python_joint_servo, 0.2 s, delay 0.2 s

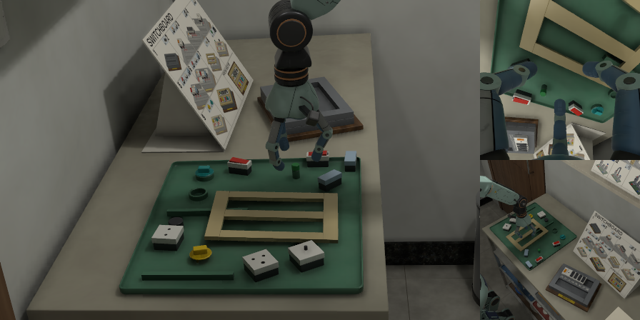R joints -2 13 117 -6 39 10, 413 3 111, 4 -6 -100, 100 -5 5, 66, tips 0 -41 146, 35 20 147, -35 20 147. Torso joints 267. Base. Camera 293 1327 770, 15 -88 -45, -99 -12 -9
arm.servo_j([-0.043, 0.231, 2.041, -0.107, 0.685, 0.176])
arm.gripper.move(0.066)
arm.move_thumb(0.000, -0.041, 0.146)
arm.move_index(0.035, 0.020, 0.147)
arm.move_middle(-0.035, 0.020, 0.147)
torso.move(0.267)
base.move(0.000, 0.000, 0.000)

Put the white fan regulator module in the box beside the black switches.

arm.servo_j([-0.320, 0.263, 2.012, -0.179, 0.722, 0.463])
arm.gripper.move(0.065)
arm.move_thumb(0.000, -0.041, 0.147)
